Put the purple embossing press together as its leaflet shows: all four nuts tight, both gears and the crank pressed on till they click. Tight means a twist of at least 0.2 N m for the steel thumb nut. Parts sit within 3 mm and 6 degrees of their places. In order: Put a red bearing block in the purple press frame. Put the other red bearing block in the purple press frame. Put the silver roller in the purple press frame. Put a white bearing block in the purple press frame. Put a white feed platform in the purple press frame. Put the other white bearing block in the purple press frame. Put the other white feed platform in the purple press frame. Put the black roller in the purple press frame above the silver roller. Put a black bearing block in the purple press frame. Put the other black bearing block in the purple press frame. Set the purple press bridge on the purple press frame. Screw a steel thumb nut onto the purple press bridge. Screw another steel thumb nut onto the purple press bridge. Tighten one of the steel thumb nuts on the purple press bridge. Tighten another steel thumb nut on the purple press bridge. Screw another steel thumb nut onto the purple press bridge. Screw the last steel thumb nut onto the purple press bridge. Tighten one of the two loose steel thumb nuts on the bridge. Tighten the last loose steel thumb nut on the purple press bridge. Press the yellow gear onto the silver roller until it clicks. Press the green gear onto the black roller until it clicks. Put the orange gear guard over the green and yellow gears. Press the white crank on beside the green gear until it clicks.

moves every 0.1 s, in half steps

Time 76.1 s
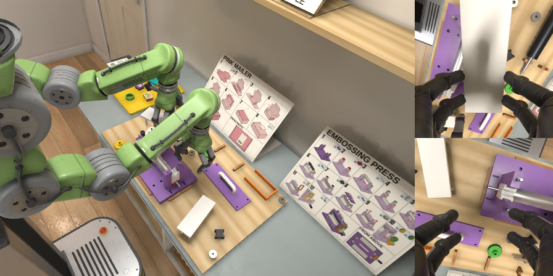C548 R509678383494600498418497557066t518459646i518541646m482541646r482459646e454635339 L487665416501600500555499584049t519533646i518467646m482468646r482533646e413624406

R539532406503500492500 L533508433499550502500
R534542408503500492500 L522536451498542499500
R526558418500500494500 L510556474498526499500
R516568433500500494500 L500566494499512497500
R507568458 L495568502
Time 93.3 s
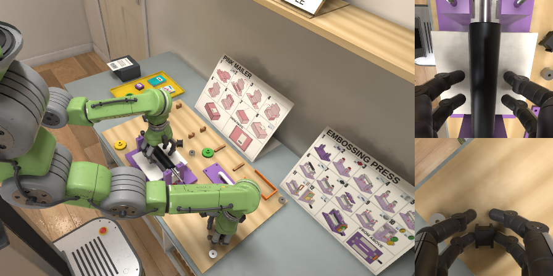C548 R530713340479598500499500600017t518482646i518516646m482520647r482480647e468635329 L477694405499600501579500562050t519533646i518467646m482467646r482533647e401641402

Rr500502499
Rm500497499 L497490501t500495500i500504500m500505500r500495499
Rr500503499 L497476501m500509500
R497484503498498499500m500496499 L500464504t500495500i500504500m500504500r500495500
R496460505498496499500 L507460509t500495500i500504500m500504500r500496500
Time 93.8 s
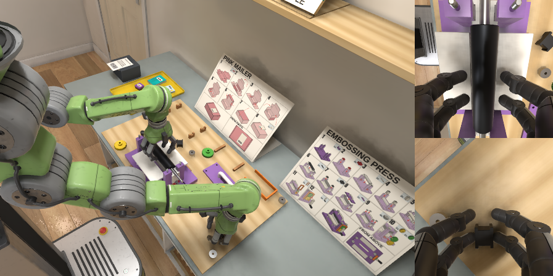C548 R529712340479598499498500600020t518482646i518518647m482520647r482480647e468635329 L477690405500600501579500562042t519528647i518470646m482473646r482529646e401640402

R488440515501490498500r500504499 L516462521500506500500t500496500i500504500m500503500r500496500
R476430536501484498500m500496499 L526470535500512500500i500504500r500496500
R462432556500478500500 L530480547498520499500t500498500m500503500
R452438566498476499500r500505498 L530490558500528500500t500491498i500512497m500512497r500487497
R445446569498476499500m500495498 L528502562500534500500t500499500i500501500m500501500r500499500
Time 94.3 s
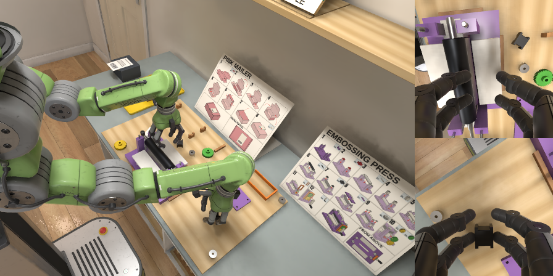C548 R523695350482598496483501599020t518482646i518518647m482519647r482480647e460631331 L484684415499600500587501550028t519522646i518477646m482479646r482522646e410636405

R438452571500476500500 L522510561501536498500t500502501i500499501m500497501r500502501
R434458569501474503500e483494506 L516518561501536498500e519492524
R430460568501474503500r500505498 L514526561501532498500m500497501
R428462567499474502500m500494499r500506499 L513532556501528498500t500501500
R426462567499474502500 L514538554501524498500
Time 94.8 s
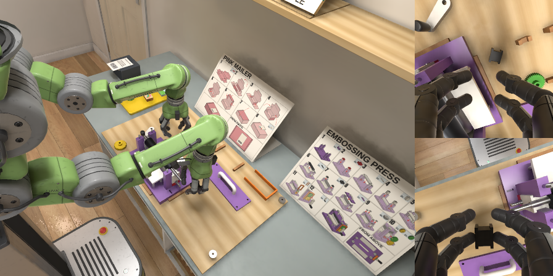C548 R508685367483598492463501593020t518482646i518518647m482519647r482481646e450629333 L490689430499600500597501524031t519523647i518477646m482476647r482523647e416634412

R429462566501474503500e479462509 L514544548501520498500e510502512
R430462562500474504500m500494498 L513550541501516498500
R440472553500474504500r500507498 L510554531501514498500
R456488537500476504500 L507554522501510496500
R473510522500484504500m500494498 L504548512501506496500
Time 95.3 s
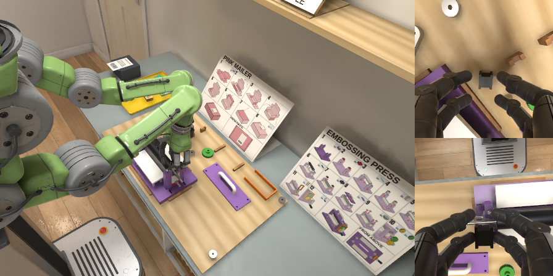C548 R490677383484598487440501580020t518482646i518518647m482519647r482481647e446622336 L493703442499600499600501507031t519524647i518476647m482476647r482523647e421633417

R488530509499492502500m500493498 L500540504
R496532500500498500500r500508497 L498526499
R498516499 L499510497
Rm500493497
hold
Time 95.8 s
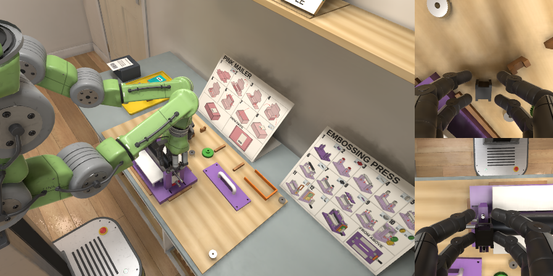C548 R489682384484598487437500578020t518482646i518518647m482519647r482481647e446625336 L494709443500600500600500506031t519524647i518476647m482476647r482523647e422633418

Rm500492497
hold
R498500499
R499500497r500508497
hold
Rm500491497
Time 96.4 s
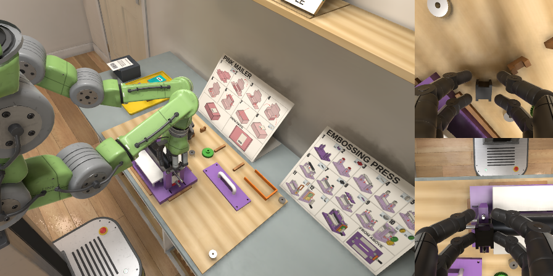C548 R489682384484598487437500578020t518482646i518518647m482519647r482481646e446625336 L494709443500600500600500506031t519524647i518476647m482476647r482523647e422633418

hold
hold
R498504499502500501500r500509498 L498506499
R499510497 L498512499
R499512497m500490498 L498518499
R498510499 L498518499
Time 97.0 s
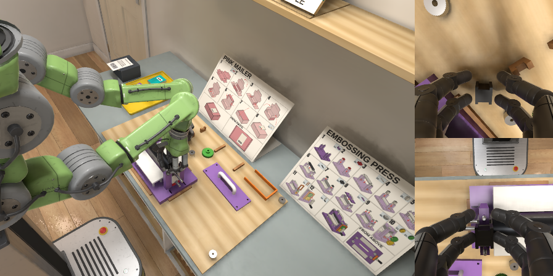C548 R489684383483598488438499578020t518482646i518518647m482519647r482481647e446626336 L494712443500600500600500506031t519524647i518476647m482476647r482523647e422633418

R498510499 L496512499
R496508499m500490497
R496504499r500510497 L498500499
hold
Rr500510496 L498498499
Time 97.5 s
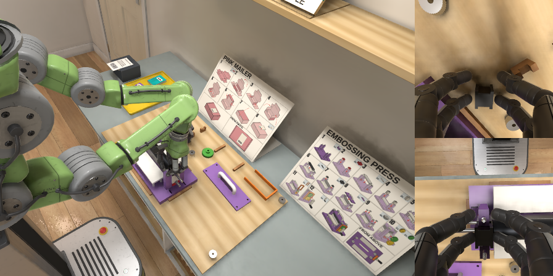C548 R489686383484598488437499578020t518482646i518518647m482519647r482481647e445627336 L494714442500600500600500506031t519524647i518476647m482476647r482523647e423633418

Rm500490496 L498498499500502500500
hold
hold
R498502499t500497500i500503500m500493497r500507497 L496500499t500497500i500503500m500503500r500497500
R498504499t500491500i500509500m500499497r500501497 L496502499t500494500i500505500m500505500r500495500
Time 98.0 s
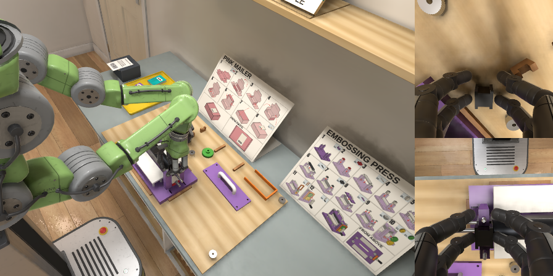C548 R489686383483598488437499578021t518481646i518518647m482519647r482481646e445627336 L494714442500600500600500505030t519523647i518477647m482476647r482523647e423633418

Rt500490500i500510500m500503498r500497498 L498502499m500505500r500495500
Rm500505498r500496498 Lt500495498i500506498m500507498r500493498
Ri500504500m500505500r500495500 Lt500490496i500515494m500516494r500484494
Rm500506501r500494501 Lt500500501i500500501m500502500r500498500
Rm500505502r500495502 Lt500503501i500496502m500502500
